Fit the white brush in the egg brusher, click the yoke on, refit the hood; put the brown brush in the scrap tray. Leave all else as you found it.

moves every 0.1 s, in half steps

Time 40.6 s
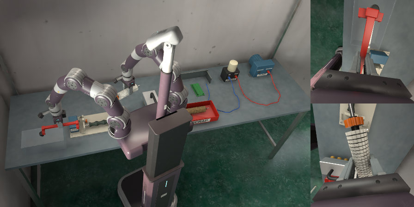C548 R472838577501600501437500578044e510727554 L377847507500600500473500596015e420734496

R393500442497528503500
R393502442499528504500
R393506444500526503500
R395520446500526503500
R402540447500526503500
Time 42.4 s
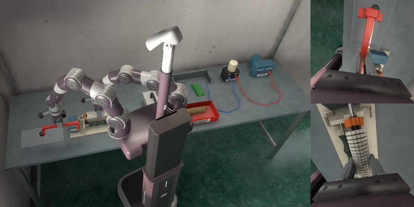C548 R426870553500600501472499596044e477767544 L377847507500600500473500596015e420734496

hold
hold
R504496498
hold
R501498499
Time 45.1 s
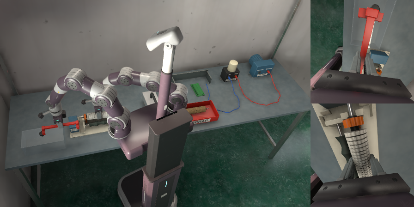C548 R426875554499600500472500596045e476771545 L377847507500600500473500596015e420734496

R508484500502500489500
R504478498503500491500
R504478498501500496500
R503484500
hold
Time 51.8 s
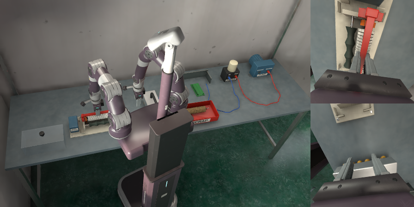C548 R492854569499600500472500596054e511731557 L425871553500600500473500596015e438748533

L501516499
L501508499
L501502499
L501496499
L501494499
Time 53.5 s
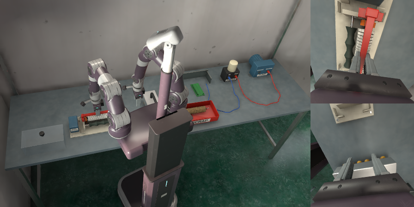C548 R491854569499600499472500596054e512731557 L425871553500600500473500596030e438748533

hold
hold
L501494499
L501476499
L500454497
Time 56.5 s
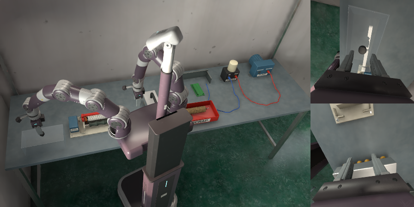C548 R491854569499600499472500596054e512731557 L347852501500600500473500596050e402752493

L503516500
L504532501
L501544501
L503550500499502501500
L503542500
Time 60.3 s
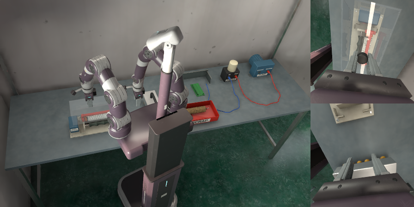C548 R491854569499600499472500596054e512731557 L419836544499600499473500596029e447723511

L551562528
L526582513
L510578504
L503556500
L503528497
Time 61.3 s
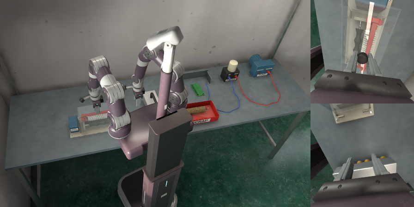C548 R491854569499600499472500596054e512731557 L426856548500600500473500596029e443735523

L501520499
L501526499
L501526499
L503518500
L503510500
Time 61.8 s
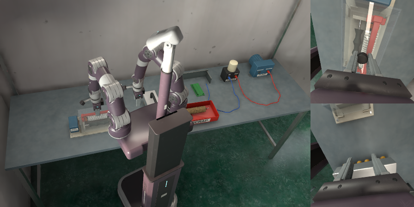C548 R491854569499600499472500596054e512731557 L426863548500600500473500596029e441740527

L503504497
L503500497
hold
hold
L501496499
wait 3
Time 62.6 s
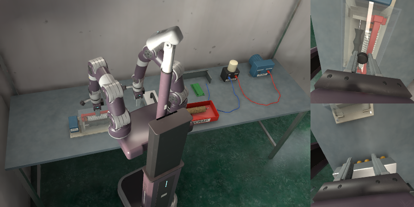C548 R491854569499600499472500596054e512731557 L426863548500600500473500596029e441740527

L501498499500500500531
hold
hold
hold
L503494500
L503482500
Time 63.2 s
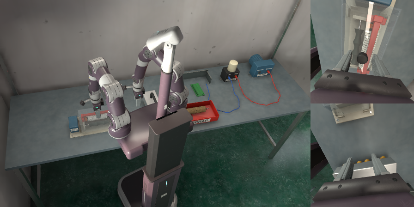C548 R491854569499600499472500596054e512731557 L426863548500600499473500596060e441740527

L503464497
L503440497
L503422497
L504420496
L504430496
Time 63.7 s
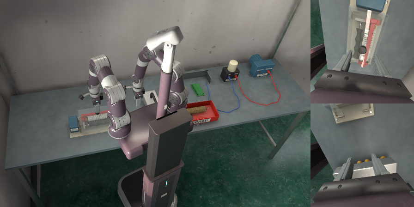C548 R491854569499600499472500596054e512731557 L426847548500600500473500596060e446729518

L503450497
L503472497
L501488499
hold
hold
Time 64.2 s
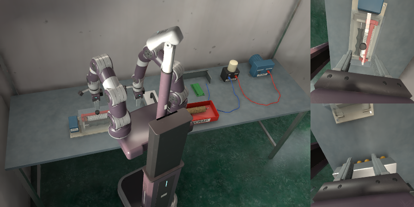C548 R491854569499600499472500596054e512731557 L426840547500600499473500596060e449725515

hold
hold
hold
L503498500
hold
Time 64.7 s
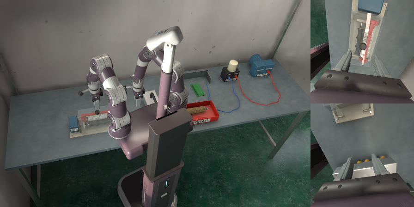C548 R491854569499600499472500596054e512731557 L426840547500600499473501596060e449725515

hold
hold
hold
hold
hold
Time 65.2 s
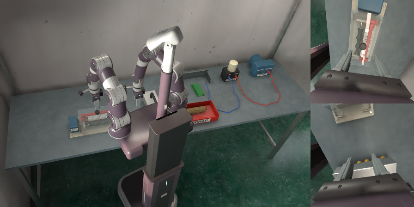C548 R491854569499600499472500596054e512731557 L426840547500600499473501596060e449725515

done
